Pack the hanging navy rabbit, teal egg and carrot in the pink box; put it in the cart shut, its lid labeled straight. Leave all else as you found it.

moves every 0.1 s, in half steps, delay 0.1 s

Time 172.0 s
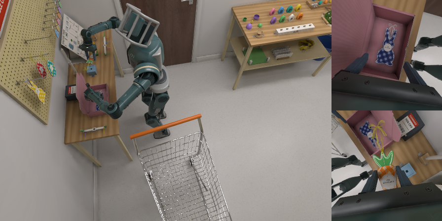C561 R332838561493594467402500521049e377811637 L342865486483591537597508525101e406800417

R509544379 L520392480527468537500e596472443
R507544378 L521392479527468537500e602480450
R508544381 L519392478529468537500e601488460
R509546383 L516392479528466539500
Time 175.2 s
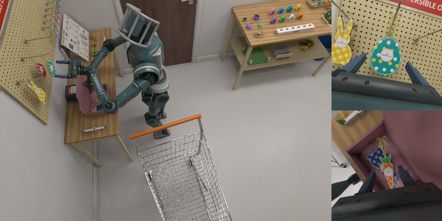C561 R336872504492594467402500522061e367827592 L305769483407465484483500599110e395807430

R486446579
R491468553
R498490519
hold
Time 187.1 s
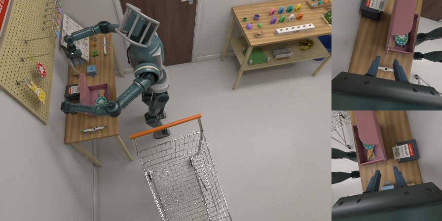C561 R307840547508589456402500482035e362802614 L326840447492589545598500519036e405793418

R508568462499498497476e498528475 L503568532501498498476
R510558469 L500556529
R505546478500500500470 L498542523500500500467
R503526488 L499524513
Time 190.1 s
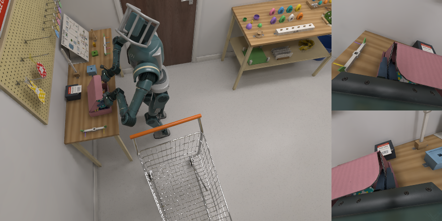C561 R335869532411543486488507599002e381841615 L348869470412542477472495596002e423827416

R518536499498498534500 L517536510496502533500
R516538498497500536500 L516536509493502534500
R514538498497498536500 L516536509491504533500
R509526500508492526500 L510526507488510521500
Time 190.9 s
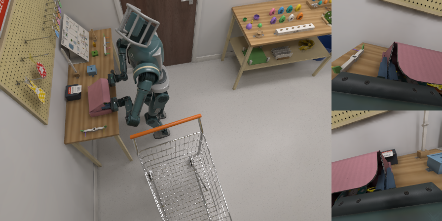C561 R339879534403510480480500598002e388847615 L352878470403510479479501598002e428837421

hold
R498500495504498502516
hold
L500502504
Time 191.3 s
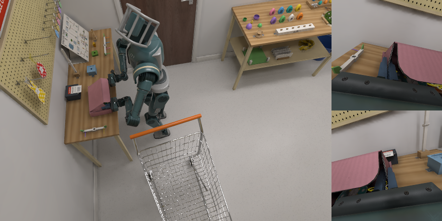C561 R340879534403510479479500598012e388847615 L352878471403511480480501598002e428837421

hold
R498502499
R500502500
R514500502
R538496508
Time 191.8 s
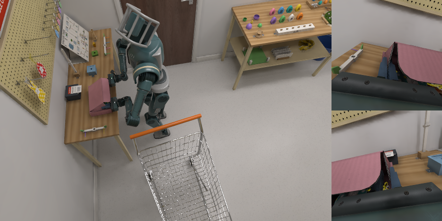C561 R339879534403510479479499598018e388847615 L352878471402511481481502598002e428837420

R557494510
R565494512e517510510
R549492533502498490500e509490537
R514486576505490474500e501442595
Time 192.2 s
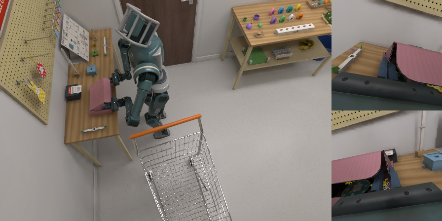C561 R350878536403510479479499598018e391849617 L352879471402511483483501598002e428836420

R486480595511482461500
R480472572516474459500
R485464537522468462534
R490460508525464465500
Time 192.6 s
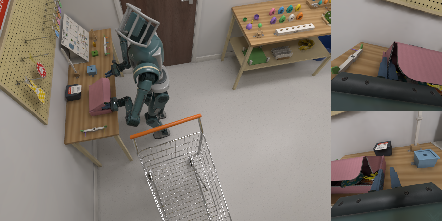C561 R350873551412535469466498594018e391831639 L352879471402511482482501598002e428837420

R491458491526462466500
R491460485526460468500
R495460482525460470500e470416504
R498462479524460471500e466420493
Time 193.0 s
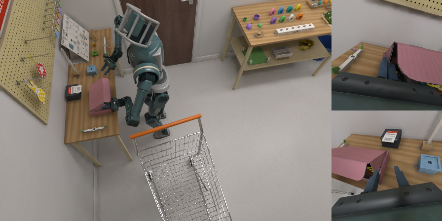C561 R349864551435562456440493579046e388812648 L352879471402511482482501598002e428837420

R500464476523458478500e466432482
R503468469521454488500e466440478
R506474463519454497500e465452471
R509480456515452507500e467472465
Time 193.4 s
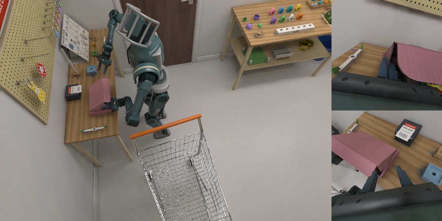C561 R349856545461578451417493555052e381796645 L352879471402510482482502598002e428837420

R512486450510450516500e470482464
R514490445507450523500
R516494439505448528500
R517496438503448532500
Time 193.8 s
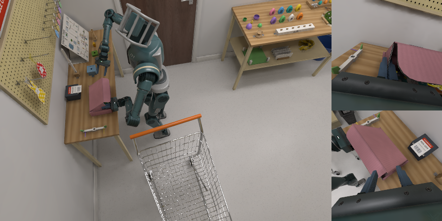C561 R351853535472579446404480520052e374791637 L352879471402511482482502598002e428837420

R517504438502452529500
R516524441500460524500
R510542450501470518500
R499548469
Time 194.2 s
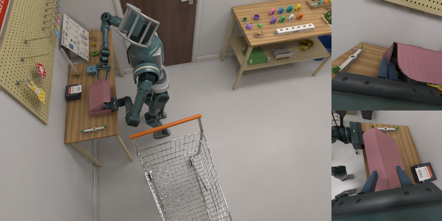C561 R355854521476574437410459486052e368793628 L352879471402511482482502598002e428837420

R493540486499496502500 L500500500500498500516
R495520496
hold
hold
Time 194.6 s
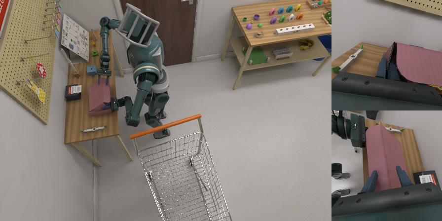C561 R354862517478573436412456480052e366798623 L352879471402511481481502598012e428837420

L500500500
L502500501
L510498502
L532496506
L553494509e516500494
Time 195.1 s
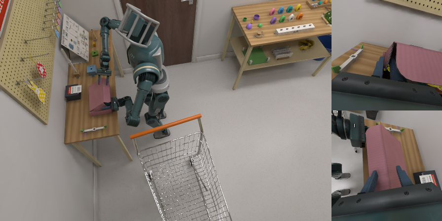C561 R354862517478573436412456480052e366798623 L353878471402511481481502598018e428837420

L563492511e519502493
L559490496501500498500e524494485
L546490446504498491500e542460455
R500502500 L530486406506498483500e556424435
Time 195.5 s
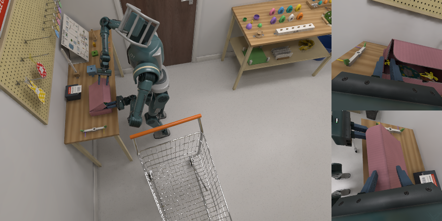C561 R354862517478573436412456481052e366798623 L365877472403511481481502598018e433837418

L510480399506498476500e557406433
L488476415505498469540e546406446
L454470446506502463540e523418464
L431464473506506457540e496432480
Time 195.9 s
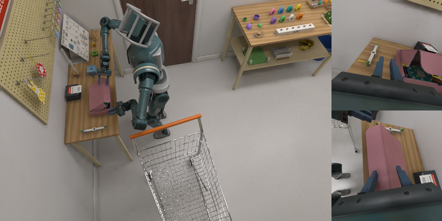C561 R354862517477573436412456481052e366798623 L368873453406529480479501598020e444819405

L424464488507506455540
L428466494506506457540
L427472502506504457540
L426480519507504455540
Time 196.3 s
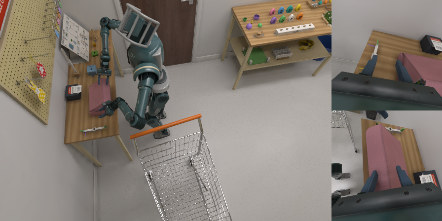C561 R354862517477573436412456481052e366798623 L353865449419557486483501599057e441807402

L427494539510502454540
L433510562508498458536e380490551
L438524579507496461500
L441532592506496463500
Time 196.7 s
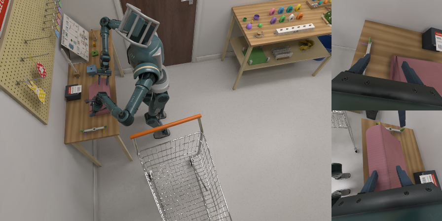C561 R354862517477573436412456481052e366798623 L337862457441580491485499599093e420803409

L443536597507496466500
L443536597507494466500
L444536595504494467500
L445532592505496469500e427512623
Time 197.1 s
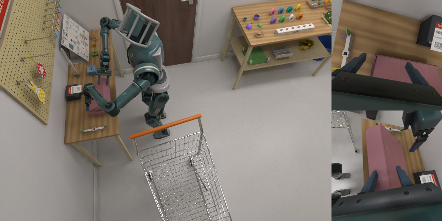C561 R354862517477573436412456481052e366798623 L324869477464593494481499598110e396806429

L453530580505496474500e440510622
L472516547503496484500
L491506516
hold
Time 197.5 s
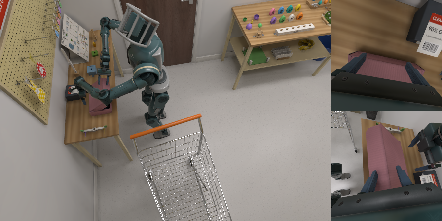C561 R354862517478573436412456481052e366798623 L314875493483598496478500598110e383809453

hold
hold
hold
L505536509500504500500
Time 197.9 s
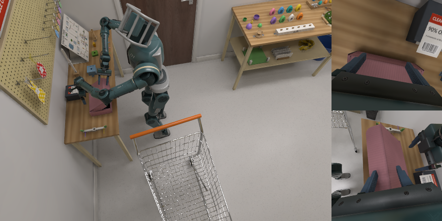C561 R354862517478573436412456481052e366798623 L314875493483598496478500598110e383809453

L509570519500508500500
L510576518
L507556508
R502502505502504501500 L512530503
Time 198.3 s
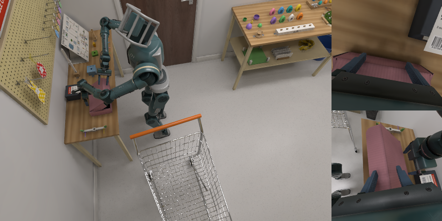C561 R354862517478573436412456481052e366798623 L315887496483598497481500598110e384815456

R503506508502506501500 L519514502
R498512505500506500500 L517508501
R490516502
R483522499
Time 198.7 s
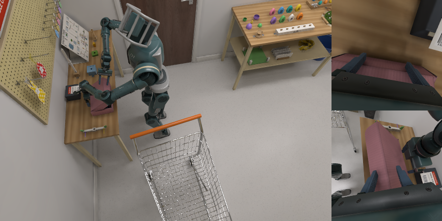C561 R355864518476573437412456483052e366800624 L317889496482598497480499598110e385817455

R479526497
R475524497
R475522497
R483528499
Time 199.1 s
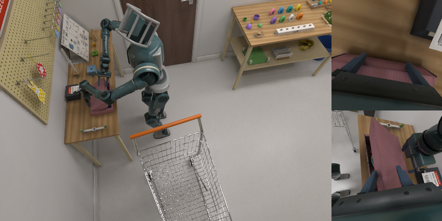C561 R351868517476573436411457483053e366802623 L317889496482598497480499598110e385817455

R493534501e500516496
R500534500501500503500
R503532499
R502532501
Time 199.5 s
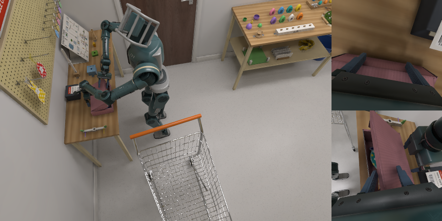C561 R351874517476574437412456483053e366804621 L317890496482598497480499598110e385817455

R500534500501500498509
R496526500504500486500
R494518499506500476500
R489510500506502472500
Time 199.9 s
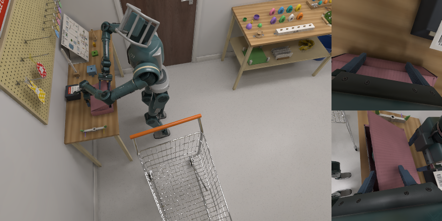C561 R352879518480576437409462482063e366807620 L317890496482598497480500598110e385817455

R493512501507502470506
R497512503509502471500e483460464
R503512503507502475510e494492484
R511516505505502474500
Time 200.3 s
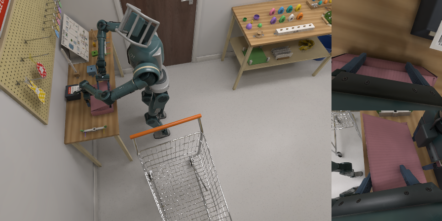C561 R351880517495580441404481482076e362797613 L317890496482598497480499598110e385817455

R512516503504500476509
R514520504505500485500
R513522501
R510522502502500496500
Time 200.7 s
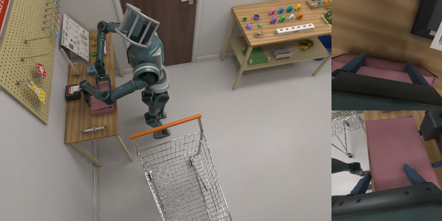C561 R353883518505582442402493481089e362799613 L318890496483598497481500598110e385817455

R508522501
hold
hold
hold
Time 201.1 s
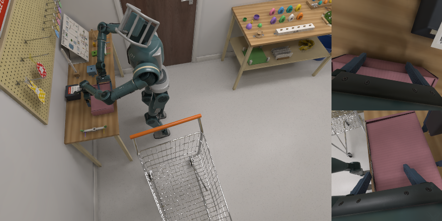C561 R354886518505582442402493481089e362801612 L318890496483598497481500598110e385817455

R496464500502502501500 L492448499500502500500
R486428502505504504500e497442507 L487402494500508500500e490448478
R461430504511506518500 L498406486503522503500e500448456
R442462507516510532460 L513442477504536506460
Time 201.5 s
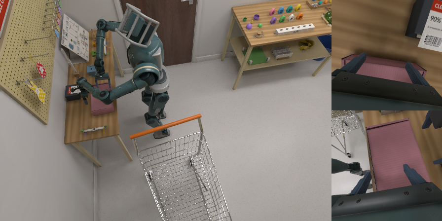C561 R352876519501583444402490483089e361795613 L316877496482598498486500599110e384811453

R426484508519514540460 L522468471506550507460
R418492511522516543460 L529478469507558508460
R415494512523516546460 L534486469507560508460
R415492512522516547468 L536488468507560508460
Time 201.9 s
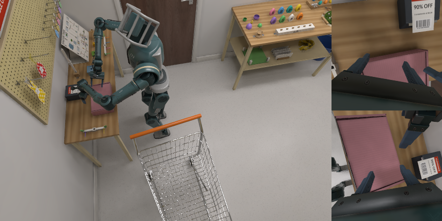C561 R335873521471587460407464489067e360786608 L322870489478597510524496597088e390807439

R415492512521516547500e492510459 L535488467507560508460
R417490513521516547500e493510457 L536488470507562508460
R417490513522516547500e494514449 L538488469507562508460e541492453
R424490514521516545500e494518449 L539488467507562510460
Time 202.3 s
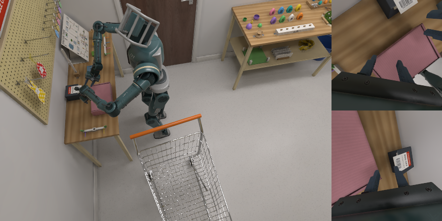C561 R317871524438576478424436491039e358788600 L330867483479595524565495576052e399807426

R453492507514510528500 L537486466507562510460
L539490467507562508462
R499500502 L538488469507562508500
L536488470507558508500
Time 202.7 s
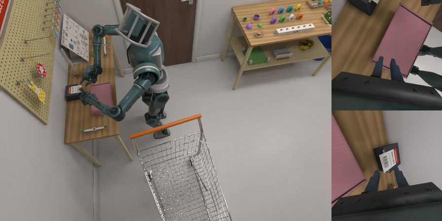C561 R309869525425565488435424490039e358791592 L338864476487592537592497539016e408806417

L524492480505536504500
L508498493
L500500500499502502500
hold
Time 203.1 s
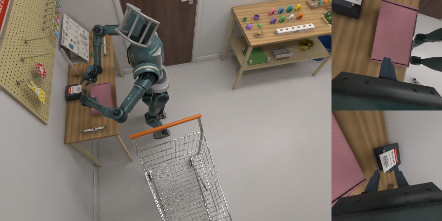C561 R309869525425566488435424490039e358791593 L342863472492591542598500519000e412806414

L500500500500500500500
R498502499
R483516499
R469530495
R463536494e501536487
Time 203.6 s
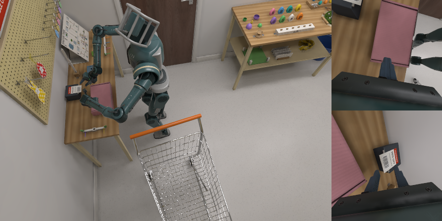C561 R307871525425566488435425490039e358792592 L342863472492591542598500518000e412806414

R461536493e503548493
R461536493 L500500500
R465532495
R477518496
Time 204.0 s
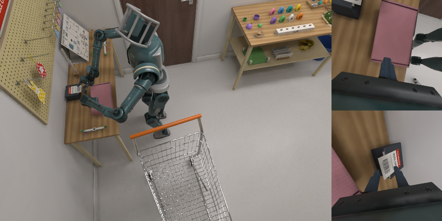C561 R299879524426566488435425490039e358801589 L342863472492591542598500519000e412807414

hold
R500500500
R500500500500500500494
hold
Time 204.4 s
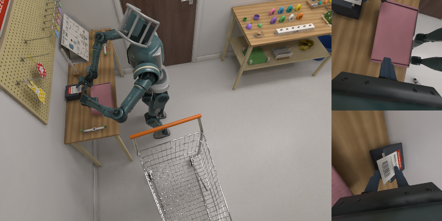C561 R296881523425566488435425490039e359803588 L342863472492591542598500519000e412807414

hold
R500500500500500500494
hold
R498498499499500502494
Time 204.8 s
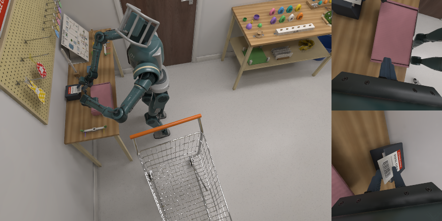C561 R296881524426566488435425490028e359803588 L342863472492591542598500519000e412807414

R498500499
R494500499500500500494
hold
R492498499499500502494
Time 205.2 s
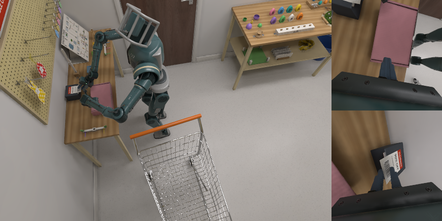C561 R297881524426566488435425490016e359803588 L343863472492591541598500519000e412807414

hold
R494502499499500502497
hold
R502500501500500500497
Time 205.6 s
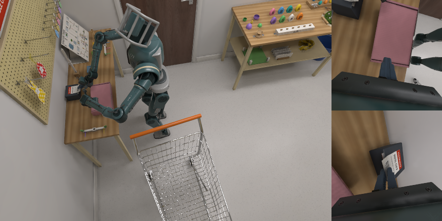C561 R296881523425565488435424490005e359803588 L342863472492591542598500519000e412807414

hold
hold
R506510501502498496500
hold
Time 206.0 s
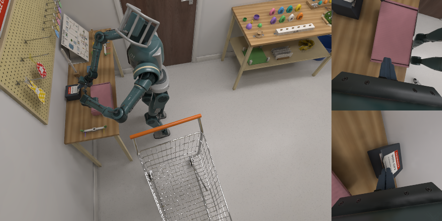C561 R295880523424564488437423491001e359803588 L342863472492591542598500519000e412807414

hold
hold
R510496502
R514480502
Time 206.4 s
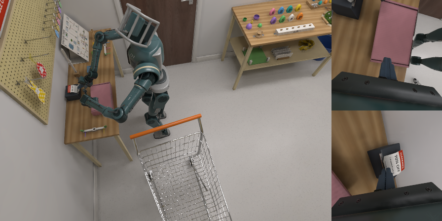C561 R295880523424564488437423490000e359803588 L342863472492591542598500519000e412807414

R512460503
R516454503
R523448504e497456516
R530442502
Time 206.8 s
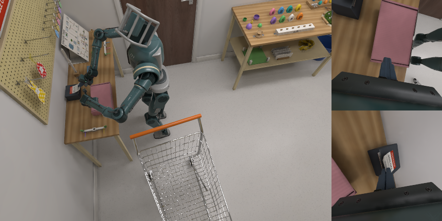C561 R299873524425565488435424489000e358798591 L342863472492591542598500519000e412807414

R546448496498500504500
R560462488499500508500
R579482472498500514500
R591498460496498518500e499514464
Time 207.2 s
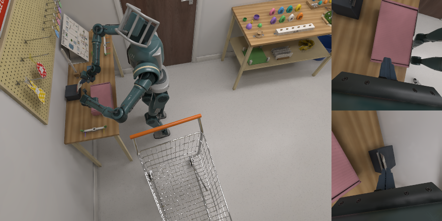C561 R308862523424563487438423490000e358790594 L342863472492591542598500519000e412806414

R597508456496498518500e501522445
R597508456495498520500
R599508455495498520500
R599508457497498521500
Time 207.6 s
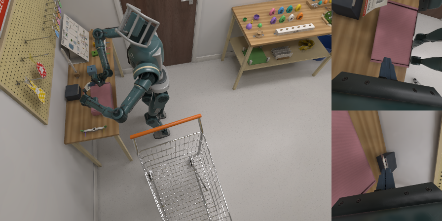C561 R328863514416551485449414491000e358795584 L342863472492591542598500519000e412806414

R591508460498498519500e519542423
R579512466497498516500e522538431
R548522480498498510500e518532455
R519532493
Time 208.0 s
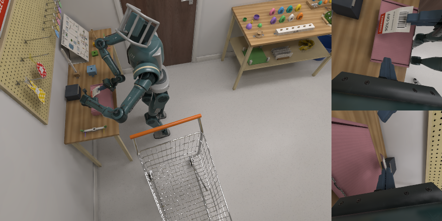C561 R348865506410539482462408492000e362805568 L342863472492591542598500519000e412807414

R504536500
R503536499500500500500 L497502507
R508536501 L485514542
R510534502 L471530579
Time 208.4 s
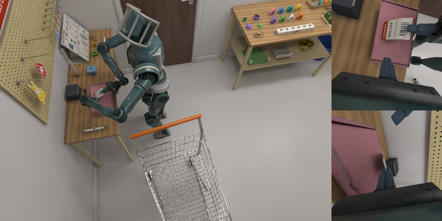C561 R351872505409537482464407492000e364810565 L342863473492591542598500519000e412807415

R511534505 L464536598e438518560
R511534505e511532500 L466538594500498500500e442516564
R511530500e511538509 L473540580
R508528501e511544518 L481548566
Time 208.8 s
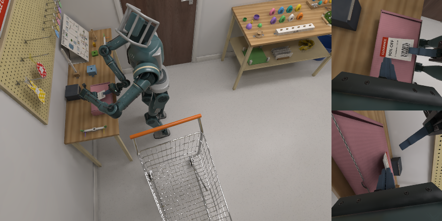C561 R353879506409537482464407493000e366816565 L335870491492591541598500519000e400811426

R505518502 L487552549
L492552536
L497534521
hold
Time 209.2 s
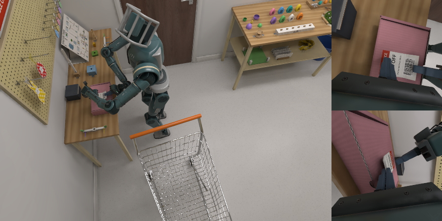C561 R354883506409537482464407493000e368822567 L332881503492591541598500519000e394817436

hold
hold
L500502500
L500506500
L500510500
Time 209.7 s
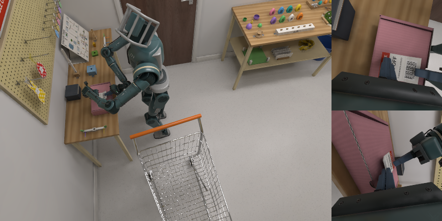C561 R354883506409537482463407492000e368822567 L331883503492591541598500519000e394818437

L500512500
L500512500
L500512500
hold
